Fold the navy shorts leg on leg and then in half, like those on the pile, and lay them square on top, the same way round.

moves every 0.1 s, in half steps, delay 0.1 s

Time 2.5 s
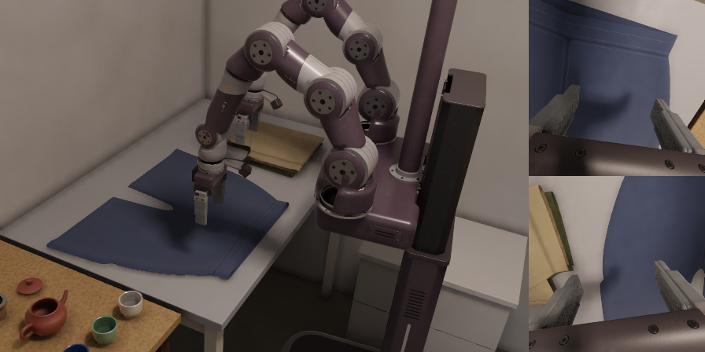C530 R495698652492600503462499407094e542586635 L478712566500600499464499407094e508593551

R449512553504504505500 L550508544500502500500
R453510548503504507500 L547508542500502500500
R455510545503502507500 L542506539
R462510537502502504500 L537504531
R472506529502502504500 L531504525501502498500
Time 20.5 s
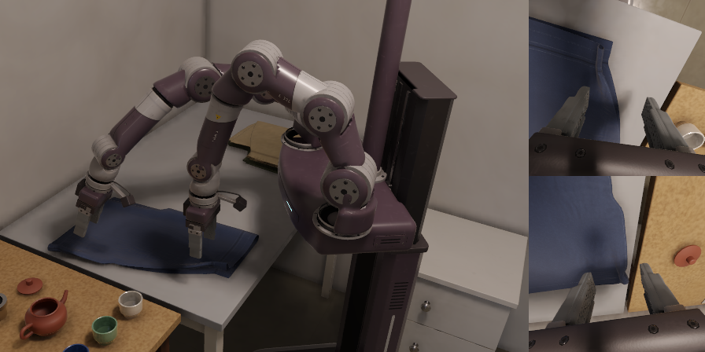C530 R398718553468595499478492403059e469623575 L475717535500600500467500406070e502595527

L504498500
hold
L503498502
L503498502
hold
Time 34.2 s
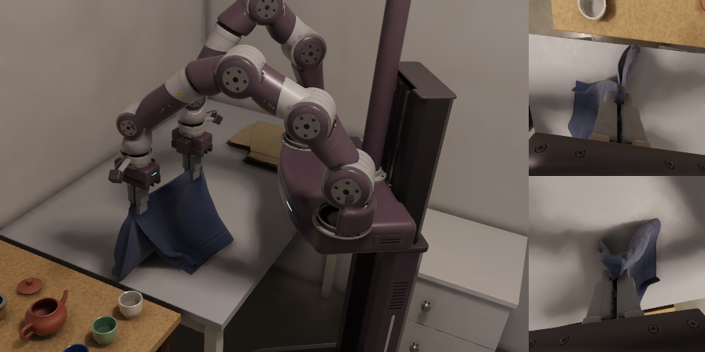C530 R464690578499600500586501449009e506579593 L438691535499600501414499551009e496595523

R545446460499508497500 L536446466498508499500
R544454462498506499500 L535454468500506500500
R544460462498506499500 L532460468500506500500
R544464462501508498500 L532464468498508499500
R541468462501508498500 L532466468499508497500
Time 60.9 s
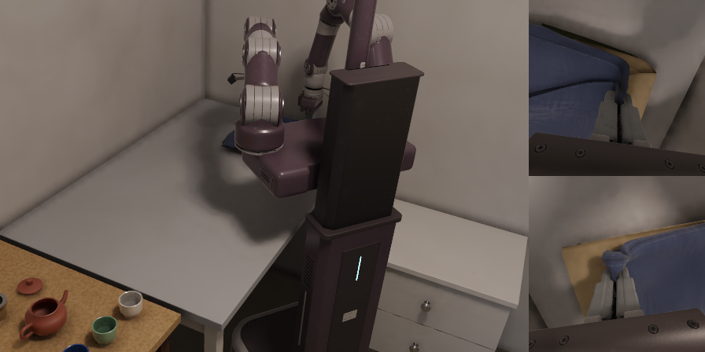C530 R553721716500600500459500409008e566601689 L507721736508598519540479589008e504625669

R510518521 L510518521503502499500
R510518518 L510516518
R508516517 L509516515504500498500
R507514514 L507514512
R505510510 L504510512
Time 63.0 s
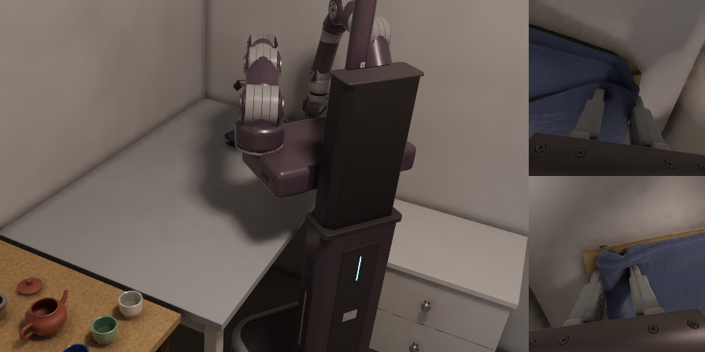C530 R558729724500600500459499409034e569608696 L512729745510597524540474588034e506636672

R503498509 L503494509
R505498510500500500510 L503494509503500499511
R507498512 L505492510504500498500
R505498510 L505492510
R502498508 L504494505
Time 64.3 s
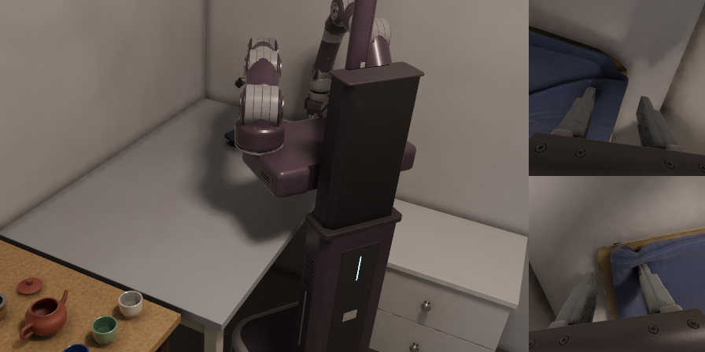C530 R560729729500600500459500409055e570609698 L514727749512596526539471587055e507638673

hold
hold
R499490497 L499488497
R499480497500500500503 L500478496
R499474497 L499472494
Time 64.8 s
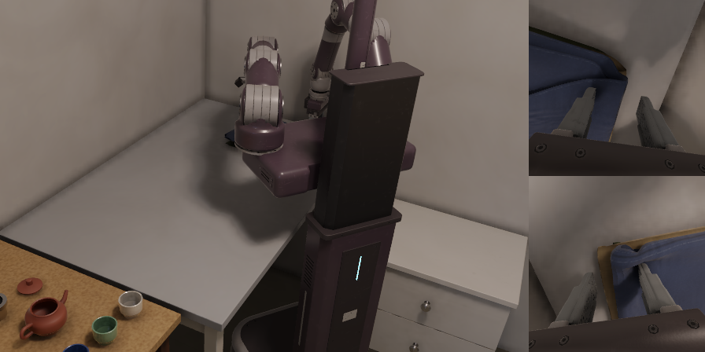C530 R560727729500600500459500409058e570608697 L513725749512596526539471587055e507636673

R499474497 L498472492
R498472499 L498470492499500502500
R499470497 L497470491
R499466497 L495470490497500501500
R499462497500500500505 L495472485496500502497
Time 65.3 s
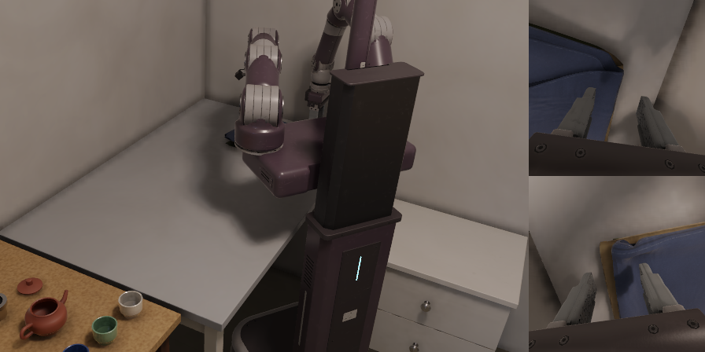C530 R560719729500600500459500409058e571602694 L513717748511596525540472588055e506629671

R499460497 L494474480496500502500
R500462496500500500510 L495476475494500501496
R500460493 L492478461492500502500
R499458487500500500504 L489480447490500505496
R500458481 L488482433490500505500
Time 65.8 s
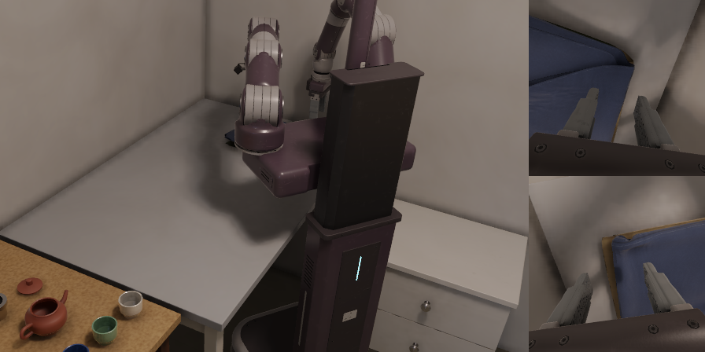C530 R560709727500600500459500409072e573595688 L511711739508598519540479589044e506619668

R501458479500500500505 L489486424487500506496
R502458475 L489488421487500506500
R501458469500500500504 L489492421488500504495
R502458468 L489496424490500505500
R501460465498500499504 L491502430491500503495
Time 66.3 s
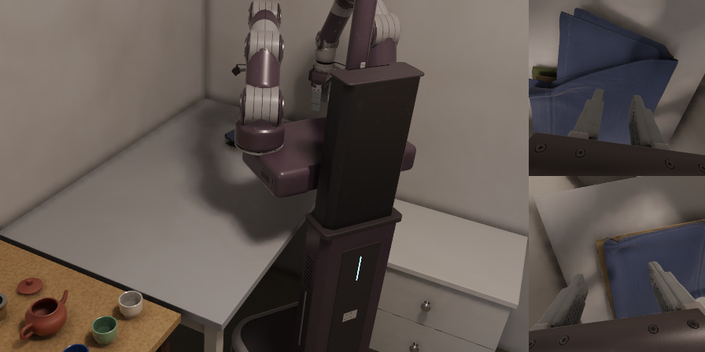C530 R560697720499600500459500409081e575586679 L508709719504599510541490591035e506606660

R501462465 L494506432491500503500
R502462463500500500504 L496508433492500505496
R503464462 L497510434493500503500
R503466462500500500503 L498512437494500501496
R501468465 L497514441494500501500
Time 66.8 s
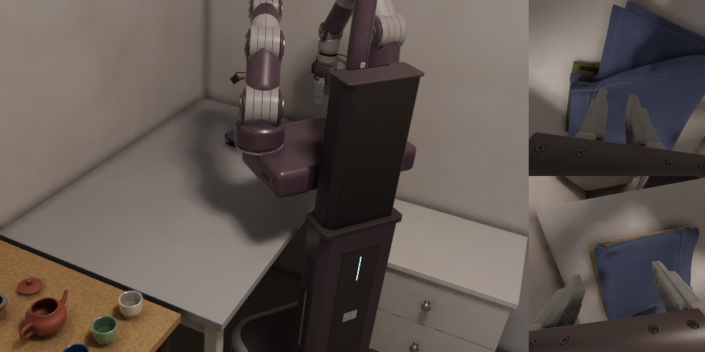C530 R561688712500600501459500409092e578579669 L507711703501600504541496591022e506601655

R500470467498500499500 L497514446494500501500
R502474471 L498514451496500502500
R502478475 L500512460496500502500
R501488484 L501506477
L499502490500500500497
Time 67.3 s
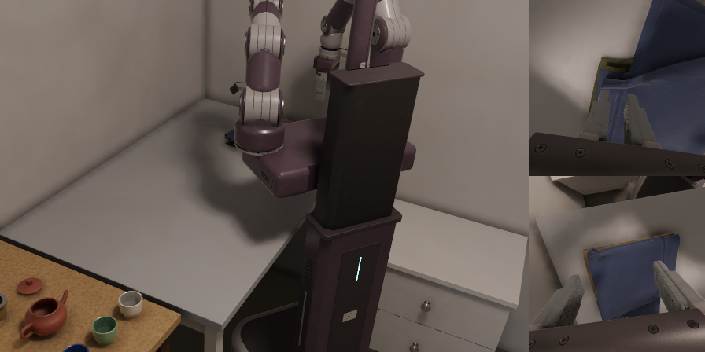C530 R561681704500600500459500409092e581574659 L507715690500600500541500591022e507599652

L499500497
hold
hold
hold
L512514493
L523532491
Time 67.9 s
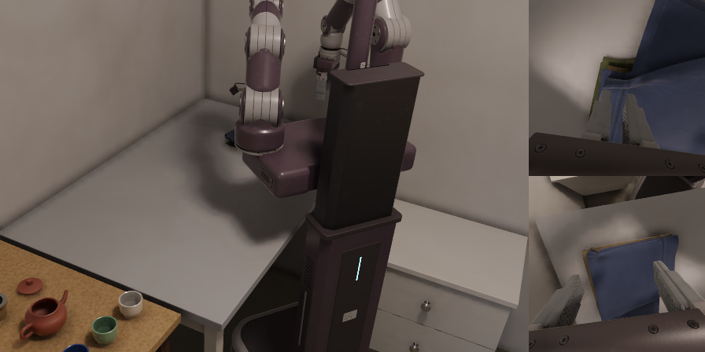C530 R561682704500600500459500409092e581575659 L507716690500600500541500591019e507600652

L524536489
L520532491
L514528493
L510522495
L508516495
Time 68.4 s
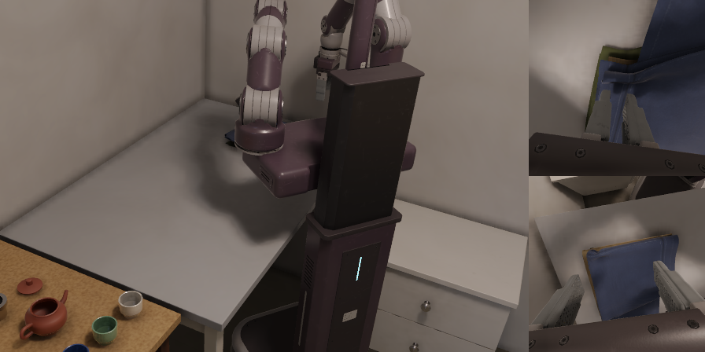C530 R561682704500600500459500409092e581575659 L512725688500600500541500591019e511606656

L504512498
L497508501
L490504501
L483502504
L478500508
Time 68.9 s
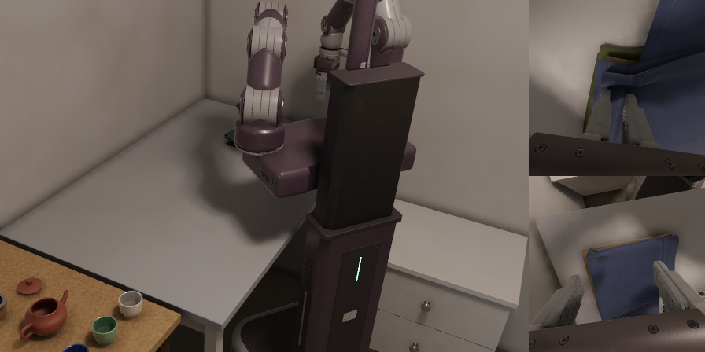C530 R561682704500600500459500409092e581575659 L512728688500600500541500591019e510608657

L475500510
L476500508
L481502507
L487502506
L491504503
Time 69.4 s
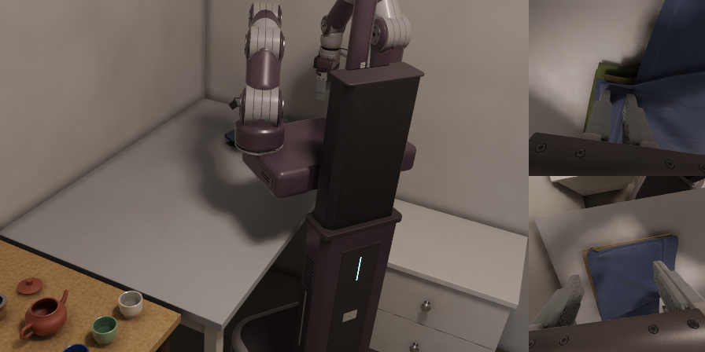C530 R561682704500600500459500409092e581575659 L506728690500600500541500591019e506609658

L494506501
L497510498
L497512498
L498512499
L498510499
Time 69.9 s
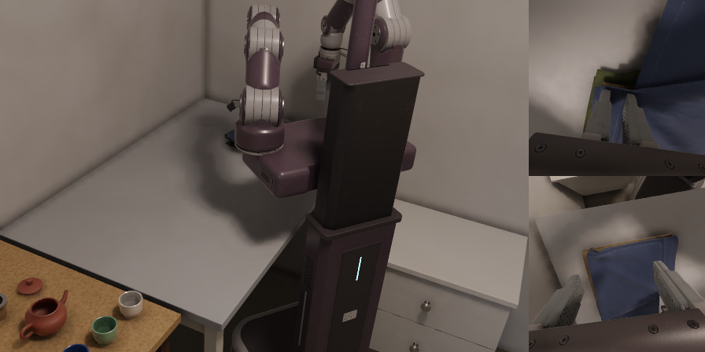C530 R561682704500600500459500409092e581575659 L505731691500600500541500591019e505612660

hold
L499506497
hold
hold
hold
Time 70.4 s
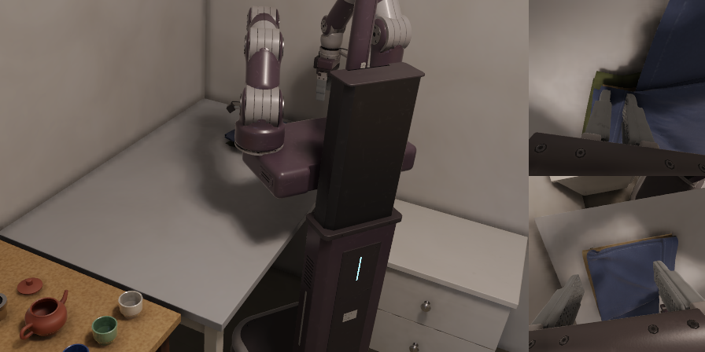C530 R561682704500600500459500409092e581575660 L504732691500600501541499591019e505612660

L499496497
L499484497
L500474500
R499496497 L500464500
L499458497
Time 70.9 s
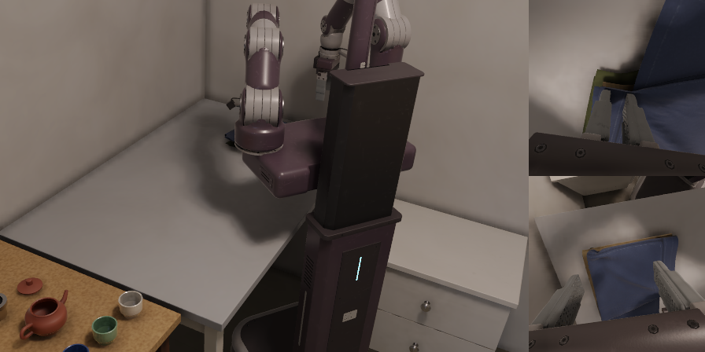C530 R561681704500600500459500409092e581575659 L504727692500600501541499591019e505608658

L498454496500500500510
L497448498
L495444497497500501516
L490440494
L485440486500500500515
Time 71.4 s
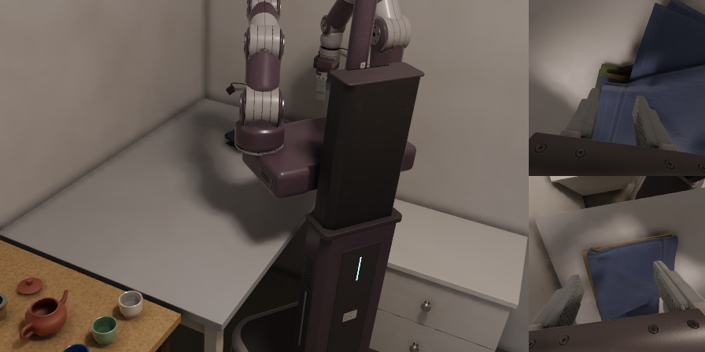C530 R561681704500600500459500409092e581575659 L503713691500600500541500591045e505598651

L480438483
L475436479500500500514
L474436478
L472438477497500501511
L470440476
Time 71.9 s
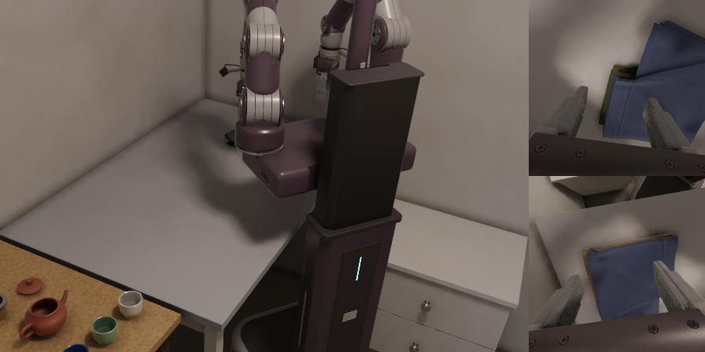C530 R561681704500600500459500409092e581575659 L497697687500600501541499591085e502588642

L471444474500500500509
L475450477
L479458481
L488476490
hold
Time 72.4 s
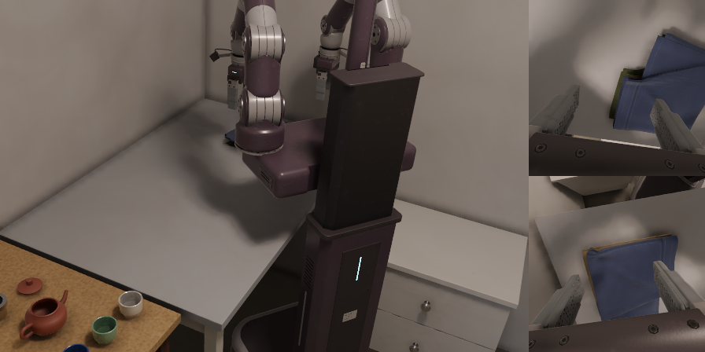C530 R561681704500600500459500409092e581575659 L490684681500600501541499591094e500580630

hold
hold
hold
L500498496
hold
hold
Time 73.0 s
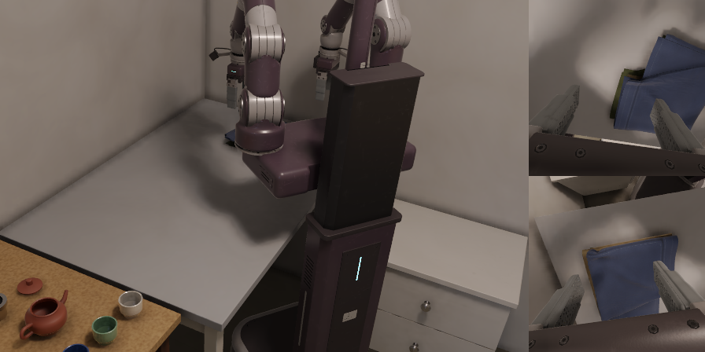C530 R561681704500600500459500409092e581575659 L490684681500600500541500591094e500580630

hold
hold
hold
hold
hold
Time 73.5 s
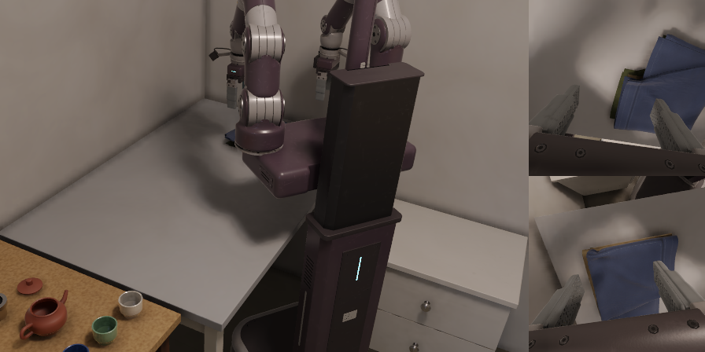C530 R561681704500600500459500409092e581575659 L490684681500600500541500591094e500580630

hold
hold
hold
hold
hold
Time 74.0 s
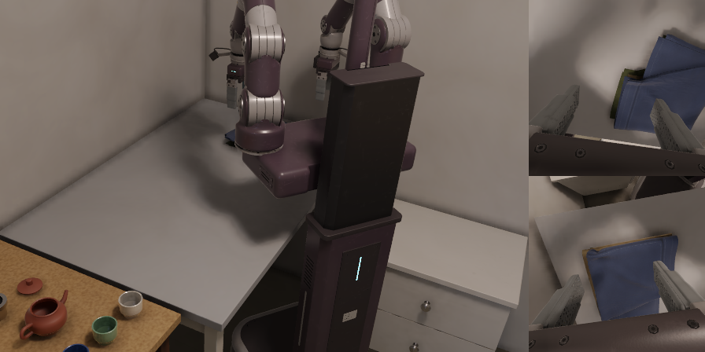C530 R561681704500600500459500409092e581575659 L490684681500600500541500591094e500580630

done
